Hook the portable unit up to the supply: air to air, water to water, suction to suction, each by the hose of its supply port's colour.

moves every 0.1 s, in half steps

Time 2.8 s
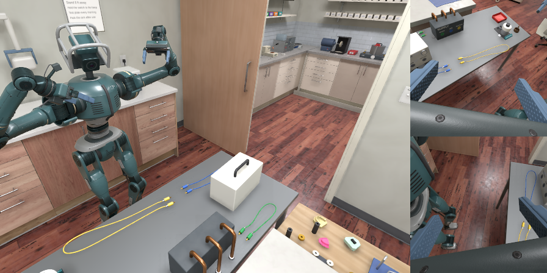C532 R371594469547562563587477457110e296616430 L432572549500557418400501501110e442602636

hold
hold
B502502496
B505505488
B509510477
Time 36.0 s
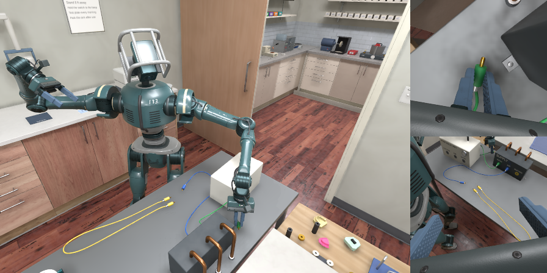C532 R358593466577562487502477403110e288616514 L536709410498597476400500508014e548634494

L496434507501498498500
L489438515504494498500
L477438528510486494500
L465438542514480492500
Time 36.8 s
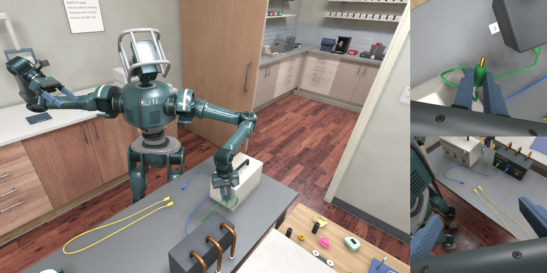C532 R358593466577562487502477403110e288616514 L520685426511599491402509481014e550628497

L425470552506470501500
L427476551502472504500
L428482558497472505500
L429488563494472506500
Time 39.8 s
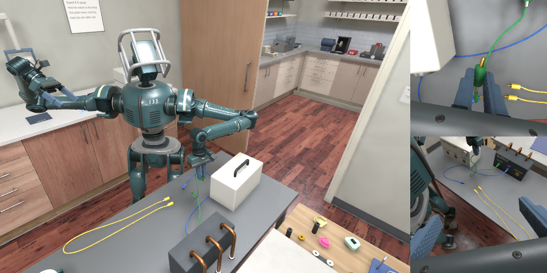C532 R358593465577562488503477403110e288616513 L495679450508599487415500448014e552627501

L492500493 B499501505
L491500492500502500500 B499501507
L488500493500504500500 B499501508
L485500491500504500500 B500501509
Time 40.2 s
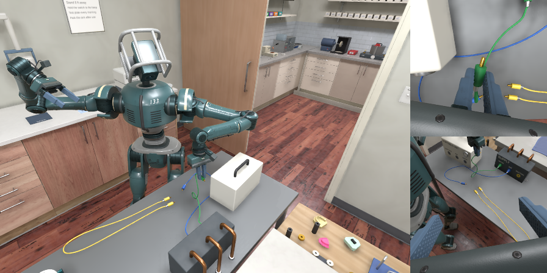C532 R360593464578562489505477403110e289616510 L495679450508599488415500448014e552628501

L484500488500504500500 B499501510
L485500486500504500500 B499501511
L482500487500504500500 B499502511
L481500485500506500500 B499502512
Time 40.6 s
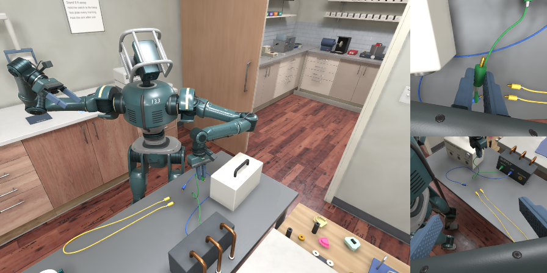C532 R363593463578562492508477403110e291616507 L495679450508599487415500448014e552630500

L479500484500506500500e490502475 B499502514
L478500483500506500500 B499502515
L475500483500506500500 B499502516
L475502483500506500500 B499502516
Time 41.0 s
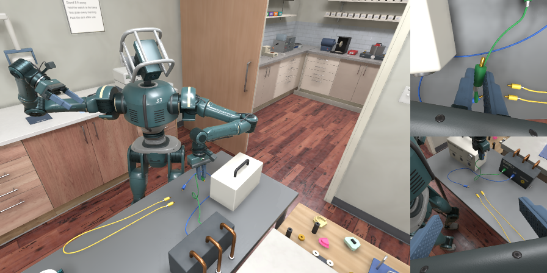C532 R368593461578562495512477403110e293616502 L495679450508599488415500448014e552631500

L475500480500506500500 B499502517
L473498480500508500500 B498502518
L471498478500508500500 B498502519
L470500477500508500500 B498502520
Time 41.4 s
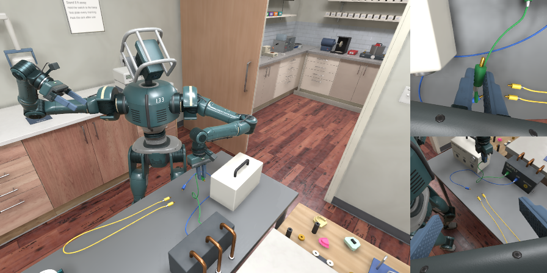C532 R373593458578562500517477404110e296616495 L495679450508599488415500448014e551633500

L469500478500508500500 B499503520
L468500476499508502500 B499503521
L468500476499508502500 B498503521
L466500475500508500500 B498503522
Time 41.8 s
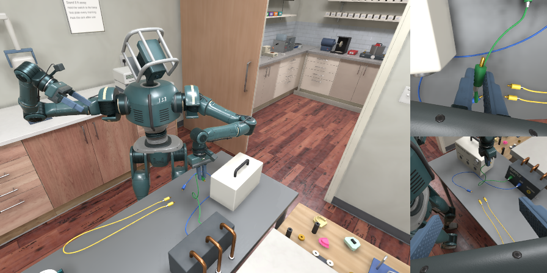C532 R380593456578562505523477405110e301616488 L495679450508599488415500447014e551635501

L463500475500510500500 B498503523
L465500473500510500500 B498503523
L464500474500510500500 B498503523
L463500475500508500500 B498503524
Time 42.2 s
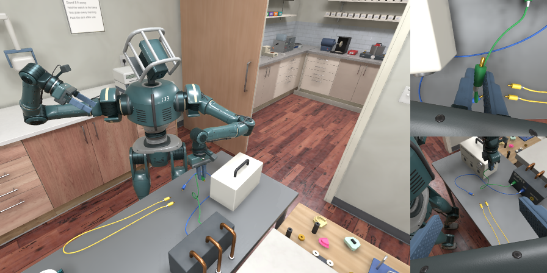C532 R387593454578562510530477407110e306616481 L495679450508599488415500448014e549637502

L462500473500508500500 B498503525
L463500472500510500500 B498503525
L462500473499510501500 B498503525
L462500472498510501500 B498503525
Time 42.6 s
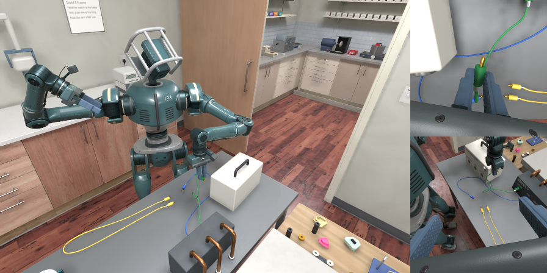C532 R395593453577562516537477410110e312616473 L495679450507599488415500447014e548638505

L461500472500510500500 B498503525
L461500470500510500500 B498503525
L460500471500510500500 B498503526
L461500471500510500500 B498503526
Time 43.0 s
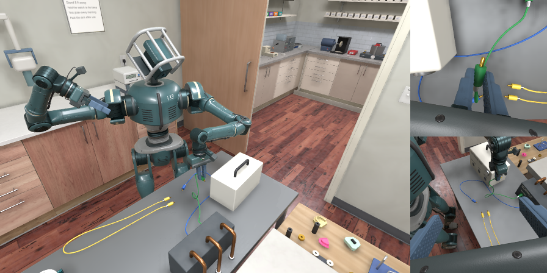C532 R403593452575562521544477413110e319616466 L495679450508599488415500447014e546639507

L463500472500510500500 B498503526
L461498471498510501500 B498503525
L460500471498510501500 B498504525
L461500472500512500500 B498504525
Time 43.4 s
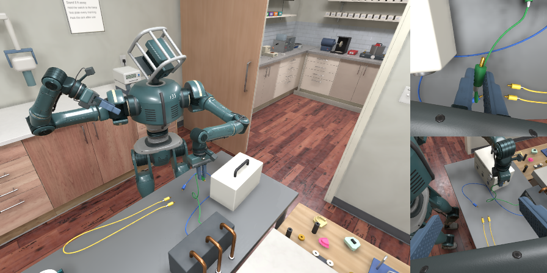C532 R411593451574562527550477416110e326616459 L495679450508599488415500447014e544638509

L462500472500510500500 B498503526
L462500471500510500500 B498503525
L462500473500510500500 B498503524
L464498474500510500500 B498503524
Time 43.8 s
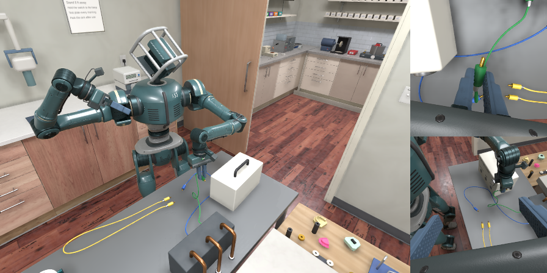C532 R419593451571562532556477420110e334616453 L496679450508599488415500447014e541638512

L464500473500510500500 B498503524
L465500473500508500500 B498503524
L466500474498508501500 B498503523
L467500475498508501500 B498503523
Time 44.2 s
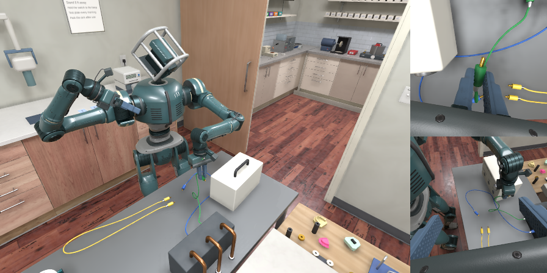C532 R427593452569562537561477424110e341616448 L496679450507599488415500447014e538637515

L466500475500510500500 B498503522
L467498477500510500500 B498503521
L468498478500508500500 B499502520
L470500477500508500500 B499502520
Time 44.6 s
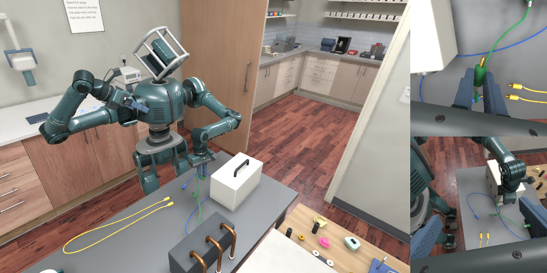C532 R433593453566562542566477428110e349616444 L496679451507599488415500447014e535636518

L471502476500508500500 B498502520
L472500480500506500500 B498503519
L473498481500506500500 B499503518
L475500480500506500500 B499502517
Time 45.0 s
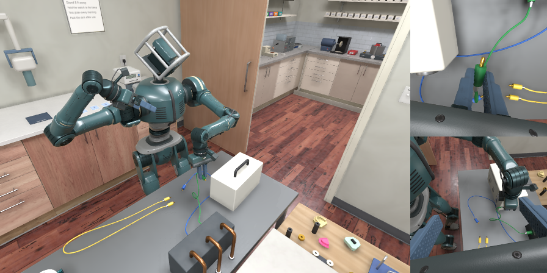C532 R439593455564562545570477432110e355616440 L496679451508599488415500447014e532636520

L476502482498506501500 B499502516
L477500483498506501500 B499502515
L478498485500506500500 B499502514
L480500484500506500500 B498501514
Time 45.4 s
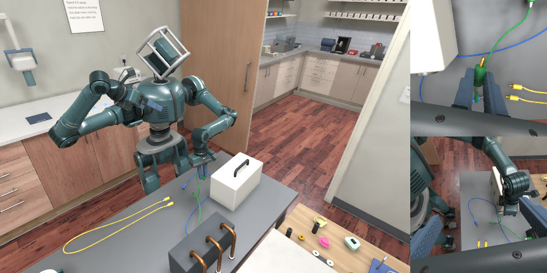C532 R444593456562562548573477435110e361616438 L496679451508599488415500447014e530635522

L482500484500506500500 B499501513
L482498486500504500500 B499501511
L485500489500504500500 B499502510
L486500491500504500500 B499502510
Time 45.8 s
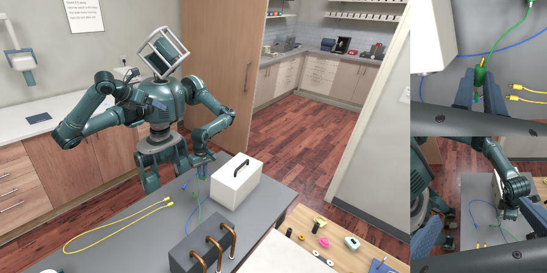C532 R447593457560562550575477438110e365616436 L496679451508599488415500447014e527634523

L488500490 B500501509
L488500490500502500500 B500501507
L490500492500504500500 B499501506
L493500495 B499501505
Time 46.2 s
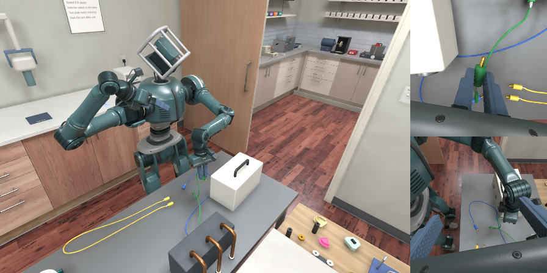C532 R450594458559562551576477439110e368616435 L496679451508599488415500447014e526634524

L493500497 B500500504
L495500497 B500500503
L497500496 B500500502
hold
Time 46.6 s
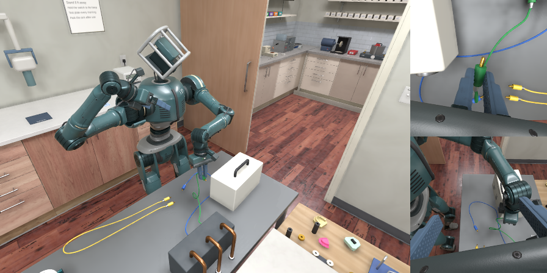C532 R450593458559562552577477440110e369616435 L496679451508599488416500446014e525634525

L498498500500502500500
hold
hold
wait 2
E487500
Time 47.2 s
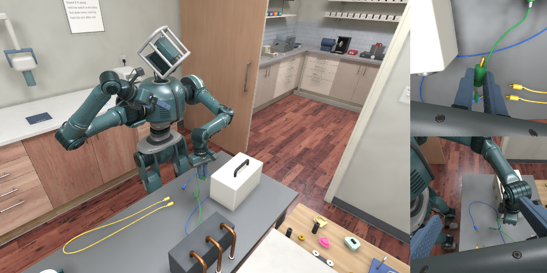C532 R450593458559562552577477440110e369616435 L496679451508599488415500447014e525634524

E460500
E426500
E395500
E377500
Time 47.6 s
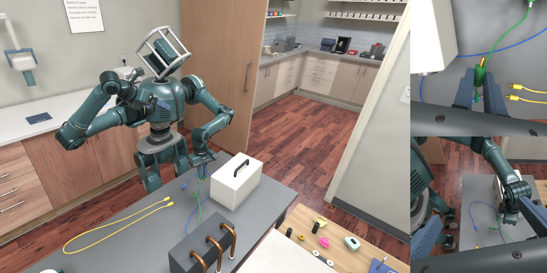C532 R450593458559562552577477440110e369616435 L496679451508599488415500447014e525634524

E375500
E390500
E420500
hold
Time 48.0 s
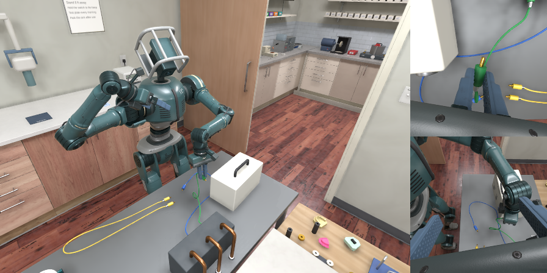C532 R450593458559562552577477440110e369616435 L496679451508599488415500447014e525634524

hold
hold
hold
hold
hold
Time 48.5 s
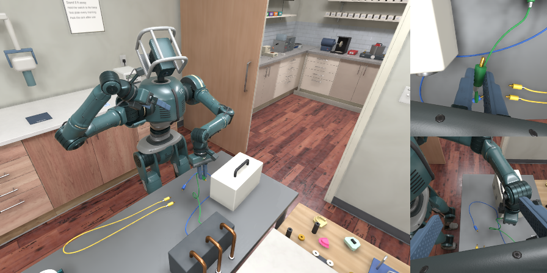C532 R450593458559562552577477440110e369616435 L496679451508599488415500447014e525634524

hold
R509508501502500501497 L494504498498496496508
R519518504503500499500 L486510500494492491500
R537536506506500499497 L473522503490488483500
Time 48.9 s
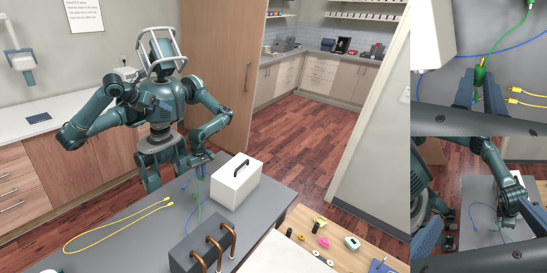C532 R453596459559561553577478440104e370616434 L494681451513598485418502444015e525634524

R551550506509498501500 L468534512484484477500
R569566509511498502497 L466548525478480475500
R581574510512500501500 L475558539477480477500
R584574509512500501497 L494564551479482481500
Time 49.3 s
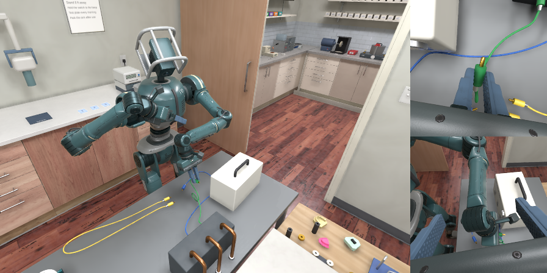C532 R468610460558558558578484439098e375620432 L488691457532591474427506432015e523639524

R579572509511500502500 L510566560480484484500
R580570507510500507497 L525568569480488486500
R581570505510502507500 L536566571484490489500
R583570504507502507497e566524489 L544562567486492493500
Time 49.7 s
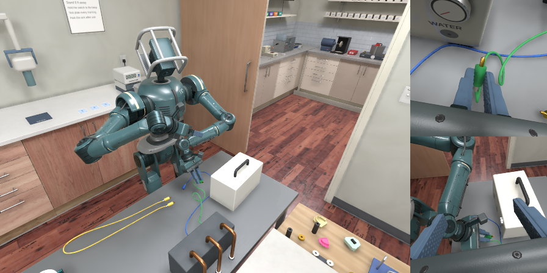C532 R486626462555555562578492438092e387627429 L494705471543583465433503425015e530647533

R584572502506502509500e569520492 L546558561487494494500e537518548
R584568502505502511497 L537552548492496494500e529504532
R582568501504502512500 L528546534495496497500e516502519
R582566501503502514497 L515536517
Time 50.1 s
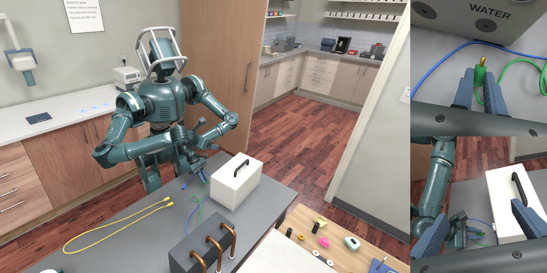C532 R504640462551558564578501437086e403631428 L501716480546580461436500423015e536650540

R585566500501502516500 L505530506
R587566501499500519497 L502522501
R585566500498500520500 L500514500
R584564502497500522497 L500510500
